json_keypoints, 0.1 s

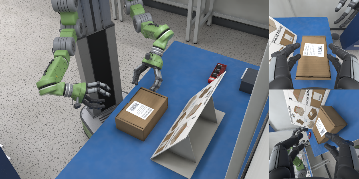R 565 -280 202, 41 81 -42, -20 -37 -91, 59, tips 18 -38 147, 18 38 147, -18 38 147, -18 -38 147. L 604 -91 200, 33 -69 -64, -91 -40 -4, 79, tips 19 48 147, 18 -47 147, -18 -48 147, -18 48 147. Base. Camera 1448 -646 1180, -61 36 -71, 55 83 -5
{"right": {"points": [514.8, -377.0, 253.0, 572.4, -265.5, 238.3, 556.7, -295.0, 166.4], "thumb": [18.3, -37.5, 146.5], "index": [18.4, 37.8, 146.7], "middle": [-18.4, 38.1, 146.9], "ring": [-18.4, -37.8, 146.8]}, "left": {"points": [564.5, -8.0, 277.4, 559.2, -110.8, 198.5, 649.4, -71.1, 202.3], "thumb": [18.5, 47.7, 147.0], "index": [18.4, -47.0, 146.7], "middle": [-18.4, -47.6, 146.7], "ring": [-18.4, 48.3, 147.1]}, "base": [0.0, 0.0, 0.000]}

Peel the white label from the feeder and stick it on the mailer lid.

{"done": true}
